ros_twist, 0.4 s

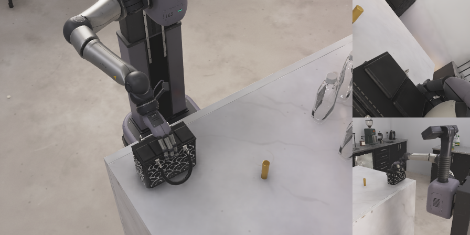R 630 -325 1076, 16 0 -99, 99 0 16, 81, tips 13 -9 103, 17 87 104, 3 82 106, -10 83 103. Camera 1461 -714 2324, -56 29 -77, 51 86 -5

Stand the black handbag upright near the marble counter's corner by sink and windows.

twist: {linear: {x: -0.011, y: -0.002, z: 0.111}, angular: {x: 0.02, y: 0.08, z: 0.00}}
gripper: {position: 0.081}
thumb: {thumb_x: 0.000, thumb_y: -0.028, thumb_z: -0.012}
index: {index_x: 0.000, index_y: 0.030, index_z: -0.015}
middle: {middle_x: -0.001, middle_y: 0.035, middle_z: -0.010}
ring: {ring_x: -0.001, ring_y: 0.034, ring_z: -0.011}
